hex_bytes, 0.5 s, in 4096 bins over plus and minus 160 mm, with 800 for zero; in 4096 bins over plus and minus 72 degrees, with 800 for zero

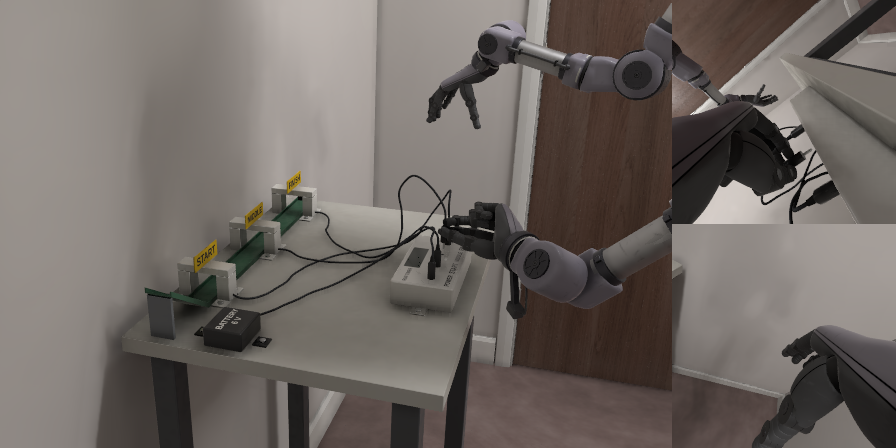R 278 422 1715, 0 100 0, -81 0 58, 96, tips 15 -12 123, 26 105 124, 5 106 125, -16 106 122, -40 102 103. L 189 468 1145, -87 -1 49, -49 0 -87, 6, tips 15 -36 124, 21 -59 125, 5 -55 125, -12 -42 56, -28 -39 51. Base. Camera 556, 0 37 93, 100 0 0

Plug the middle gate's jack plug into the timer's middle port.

80080080080080080000080080080080080080080080080080080080080080080089E8108018007F8808FFF800800800800800800800800800800800800800800800800800800
